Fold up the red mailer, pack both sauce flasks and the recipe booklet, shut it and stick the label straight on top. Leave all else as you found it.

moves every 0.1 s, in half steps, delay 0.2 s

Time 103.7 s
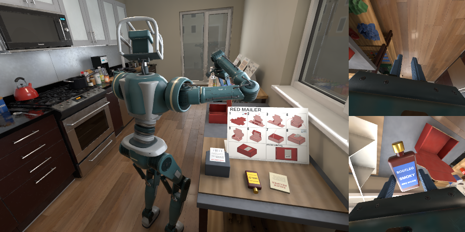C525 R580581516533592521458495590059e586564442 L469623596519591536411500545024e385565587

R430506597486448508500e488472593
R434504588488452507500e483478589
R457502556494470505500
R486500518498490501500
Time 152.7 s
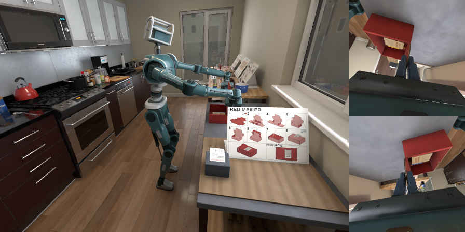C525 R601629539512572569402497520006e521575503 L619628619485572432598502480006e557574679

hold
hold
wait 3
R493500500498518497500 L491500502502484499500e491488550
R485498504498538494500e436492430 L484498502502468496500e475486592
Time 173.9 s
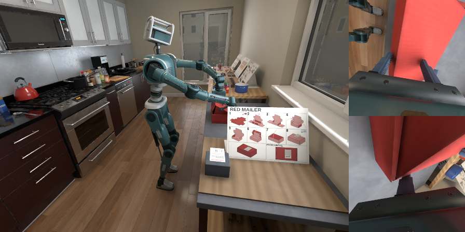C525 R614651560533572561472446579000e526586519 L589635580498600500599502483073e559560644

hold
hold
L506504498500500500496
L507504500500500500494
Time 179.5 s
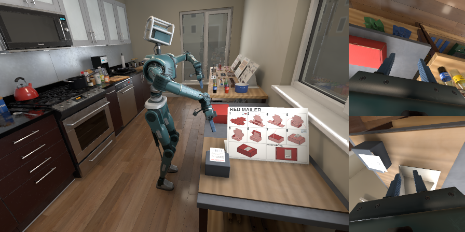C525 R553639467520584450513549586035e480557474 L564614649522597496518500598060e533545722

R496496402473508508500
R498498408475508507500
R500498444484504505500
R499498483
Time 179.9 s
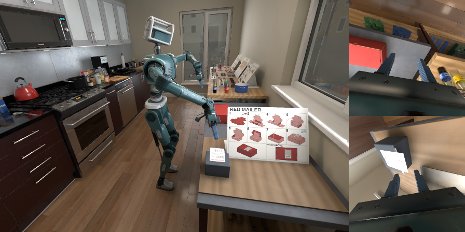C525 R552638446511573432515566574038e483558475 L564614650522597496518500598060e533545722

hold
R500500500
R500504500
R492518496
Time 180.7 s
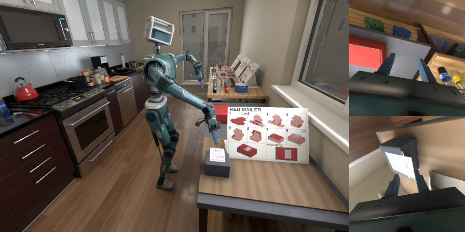C525 R550642440509570429515570570038e484560475 L564614650522598496518500598060e533545722

R498524481
R500516487
hold
hold
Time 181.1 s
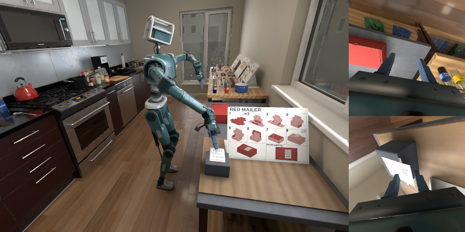C525 R549648436509570429515570570038e486562476 L564614650522598496518500598060e533545722

hold
R500500500
R500500500500500500495
hold
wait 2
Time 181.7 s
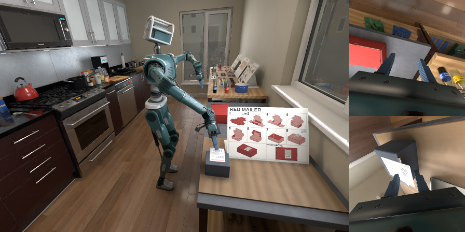C525 R550648436509570429515570570034e487562477 L564614650522598496518500598060e533545722

R500500500500500500494
hold
R500500500500500500494
R501496502
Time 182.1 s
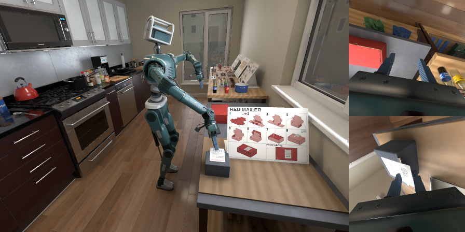C525 R550648436509570429515570570027e487562477 L564614650522598496518500598060e533545722

R501492502500500500494
R501488502
R499488498500500500496
R499488498
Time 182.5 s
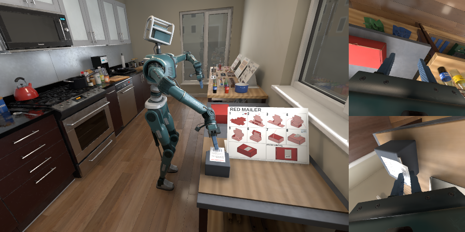C525 R550647437509570429515569570015e486562476 L564614650522597496518500598060e533545722

R500490497500500500497
R500490497
R500494497500500500494
R499496498
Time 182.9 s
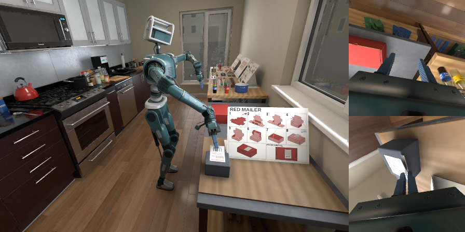C525 R550645436509570429515569570005e485561476 L564614650522598496518500598060e533545722

R500500500
hold
R500498500
R500486500
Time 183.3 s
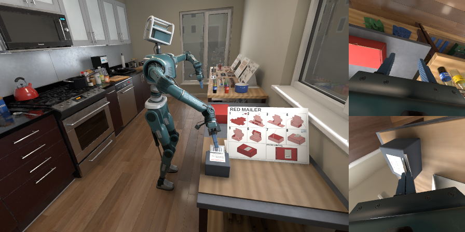C525 R549644436509570429515570570000e485561476 L564614650522598496518500598060e533545722

R500472497
R500458493
R497448490
R493440480
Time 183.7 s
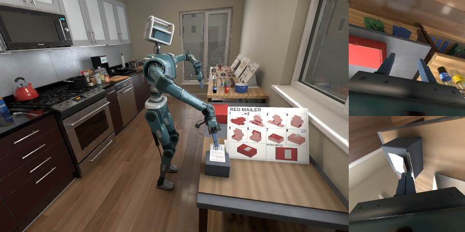C525 R549641435509570429515570570000e483560475 L564614649522598496518500598060e533545722

R492436473
R493434468
R493436468
R494460479
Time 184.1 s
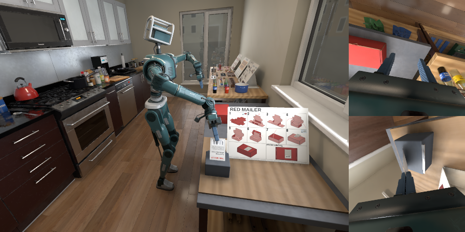C525 R548628432509570429515569571000e477556474 L564614650522598496518500598060e533545722

R498486491
hold
hold
R500500500499500498500
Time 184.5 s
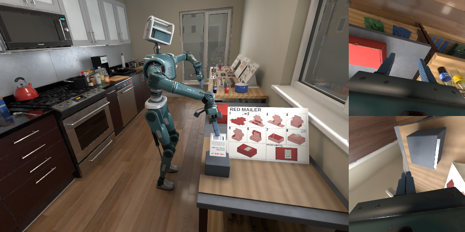C525 R548620427509570429515569571000e473554473 L564614650522597496518500598060e533545722

hold
R494496525500496500500
R485488569498490501500
R478478600498486501500
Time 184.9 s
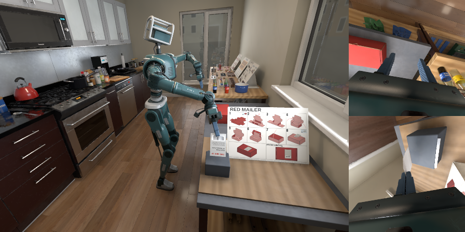C525 R548620427509570429516569570000e473555473 L564614650522598496518500598060e533545722

R477478611500484500500
R483482612500482500500
R491486616501480502500
R502488617501478502500e510492500 Le498500501
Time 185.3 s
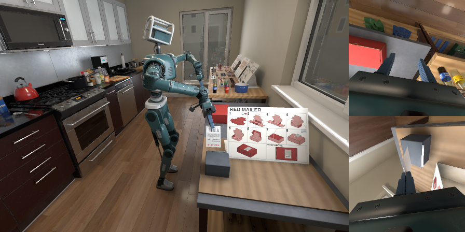C525 R544616446516570430509570571000e465554472 L564614650522598496518500598060e533545722

R514494623501476502500
R522496627500474500500
R525500627501474502500
R528498628501472502500e574492511
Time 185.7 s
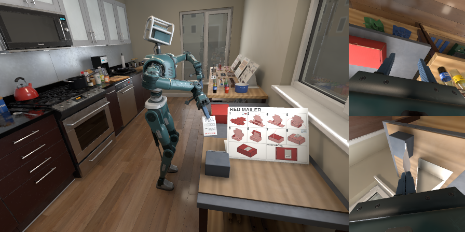C525 R544613471527570434497570572000e467553472 L564614650522597496518500598060e533545722

R529500626501470502500e587490518
R535498624503468500500e591490526
R543500621503464500500
R551502615500460500500
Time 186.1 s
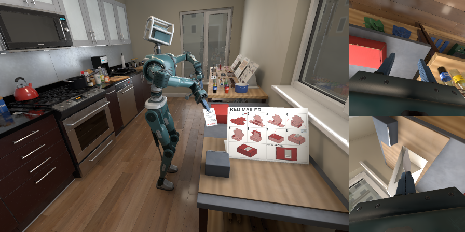C525 R549613498540570441481569570000e483552475 L564614650522597496518500598060e533544722

R559502613500456500500
R565500611501452502500e569490538
R570500610501450502500e563488540
R571502609500448500500e557494542
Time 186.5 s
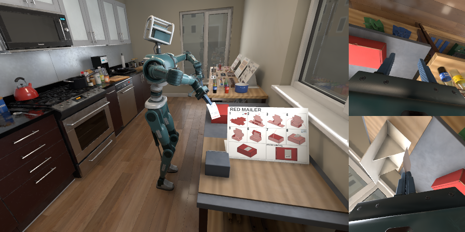C525 R560613522554571455462569562000e501552482 L564614650522598496518500598060e533544722

R570502610502448499500e551498539
R569498609503448500500e546494540
R567500610501448502500e547492545 L499500498
R563508601500452500500
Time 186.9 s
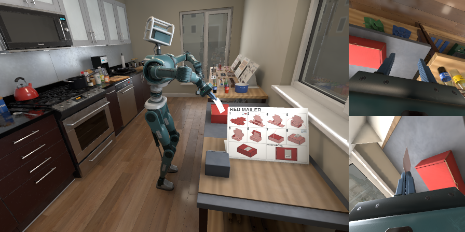C525 R575613546567571478442568544000e514551491 L564614650522598496518500598060e533545722

R558516589502458499500
R549528573503466500500
R544540560502474499500
R532536541500484500500
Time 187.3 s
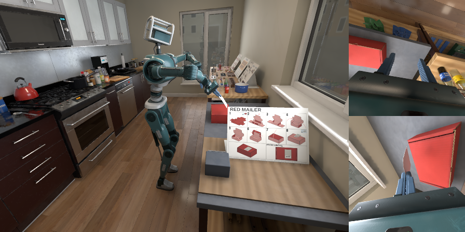C525 R588615567569572503429567522000e523551501 L564614649522598496518500598060e533545722

R515520519500492500500
R504504502
hold
hold
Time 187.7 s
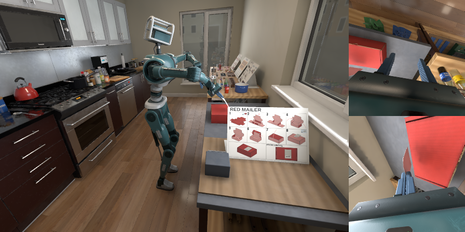C525 R595622577568572512427567513000e528555507 L564614649522598496518500598060e533545722

hold
R494514499
R489530499500502497500e500514500
R484536499e501524504
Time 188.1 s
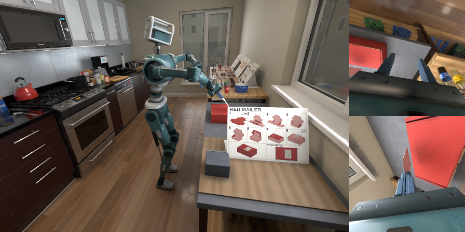C525 R595622576568572512427567513000e528555507 L564614649522598496518500598060e533545722

R484534502500500497500e498526501
R480534503499500498500
R477536503
R478532504502500506500
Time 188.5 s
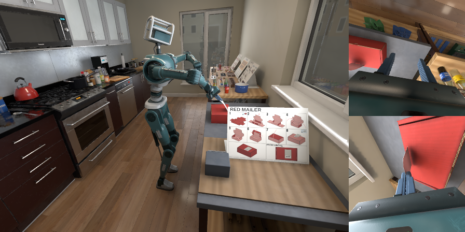C525 R592628577570571512428568513000e527559507 L564614649522597496518500598060e533544722

R478530504503500513500
R483528501503500523500
R488526501504500532500
R496524501506500538500
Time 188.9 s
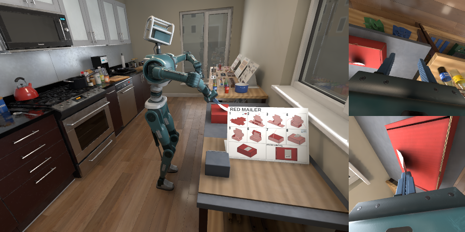C525 R587635577567574512425565514000e527563507 L564614649522598496518500598060e533544722

R498522501509500544500
R503516500510500545500
R506514498510502545500
R507512500509502544500
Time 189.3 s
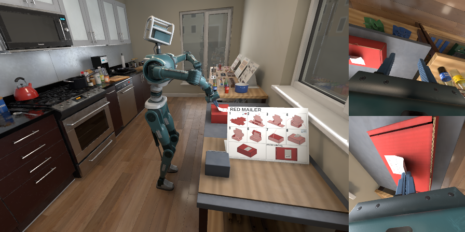C525 R586641577544588516411542516000e529559510 L564614649522597496518500598060e533544722

R506510498509500544500
R503508500506498538500
R501506502505498529510
R497506502505500519509
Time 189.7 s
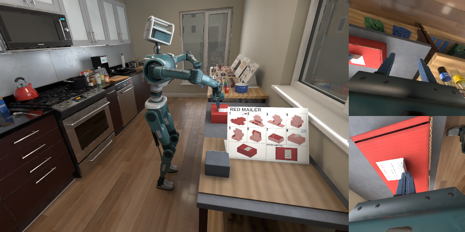C525 R587643577514597522402510519000e532561515 L564614649522597496518500598060e533544722

R495506504503500510515
R494504502
R490502503500500500518
R488500504500500500500
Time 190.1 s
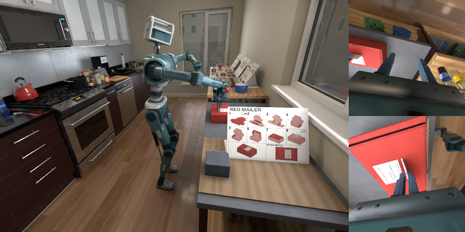C525 R587644577498597525402493518013e534564519 L564614649522597496518500598060e533544722

R487500503498500501518
R486502501500500503500
R487502500500500503513
R490508500501500504500e501498502
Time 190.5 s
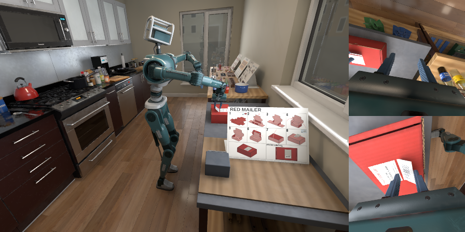C525 R585644578497597525402492518039e533564519 L564614649522598496518500598060e533544722

R494512502502500506504
R498514501502500509500
R500516500
R500516500
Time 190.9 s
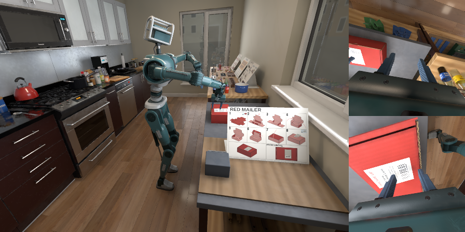C525 R583645578494596526402489518056e533564519 L564614649522598496518500598060e533544722

R500514500
R500512500
hold
hold
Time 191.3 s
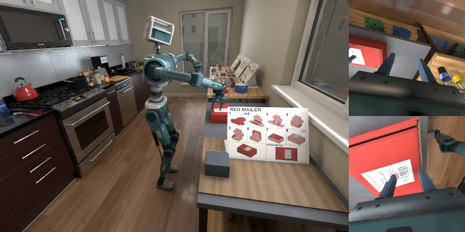C525 R583648578492596526402487518056e534567520 L564614649522597496518500598060e533544722

R500496500500500500500
R504484499499500498506
R522484496499500496500
R537492492500500493504
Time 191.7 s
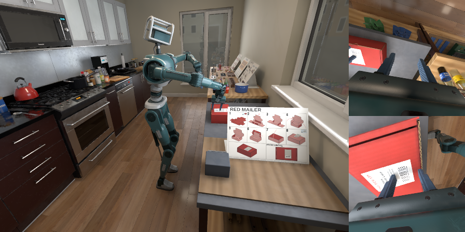C525 R583647578493596526402488518056e533566520 L564614649522597496518500598060e533545722

R540504492500500493500
R535510493
R522518496500500497500
R509524498
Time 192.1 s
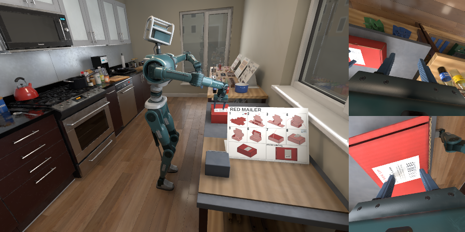C525 R589646577497597525402492518064e534566522 L564614649522597496518500598060e533544722

R503518500499500498500
R500516500499500498500
R500516500498500494500
R500516500497500487500e497490487
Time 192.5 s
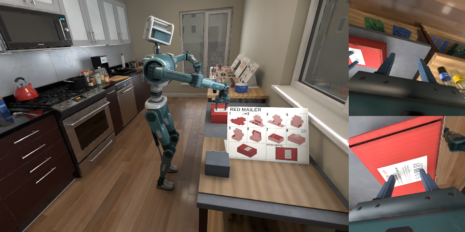C525 R592648576499597525402494518063e535568524 L564614649522597496518500598060e533544722

R500514500496500485500
R500512500497500487500
R500512500498500491500
R500514500
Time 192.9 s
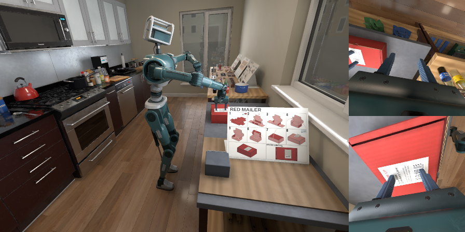C525 R592648576507597523402503519064e534566521 L564614649522597496518500598060e533544722

hold
hold
R498490501500500497503
R494464502500500497505
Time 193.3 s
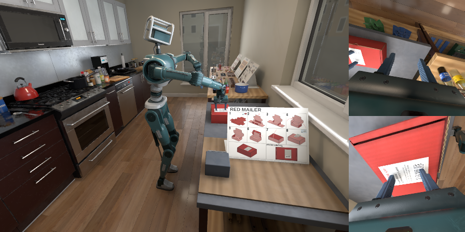C525 R592648576510597522402506518064e534565520 L564614649522597496518500598060e533544722

R490440503499500496500
R482434503499500496504
R471432505500500493500e490444470
R462430506498500491504
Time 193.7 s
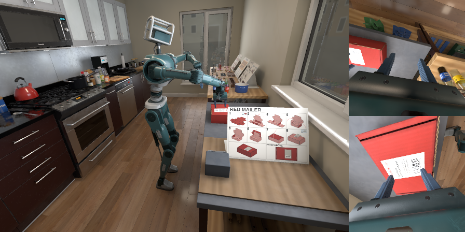C525 R590640577512597522402508518072e533561518 L564614649522598496518500598060e533544722

R459428509499500488500
R459428509499500488503
R458430507498500491500
R460434508498500491500
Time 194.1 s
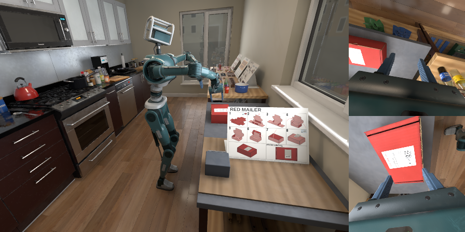C525 R583625578519596521403516518080e530549511 L564614649522598496518500598060e533545722

R475460504
R491486502
hold
hold
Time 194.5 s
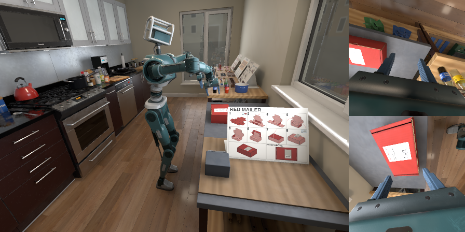C525 R576614579525595520404521518080e526541506 L564614649522597496518500598060e533545722

hold
hold
hold
hold
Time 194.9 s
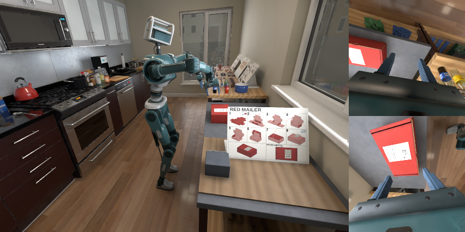C525 R576614579524595520404521518080e526541506 L564614649522598496518500598060e533545722

hold
hold
hold
hold
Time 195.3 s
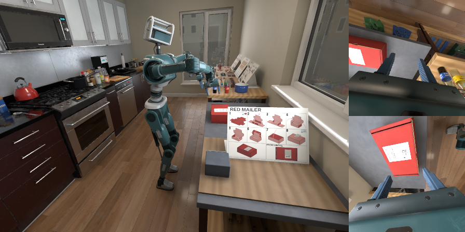C525 R576614579524595520404521518080e526541506 L564614649522598496518500598060e533545722

hold
hold
hold
hold
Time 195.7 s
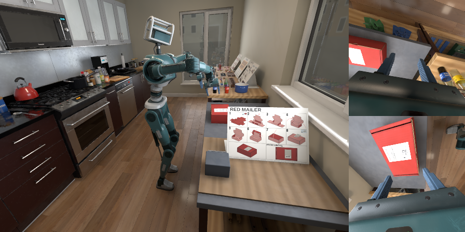C525 R576614579524595520404521518080e526541506 L564614649522598496518500598060e533545722

done
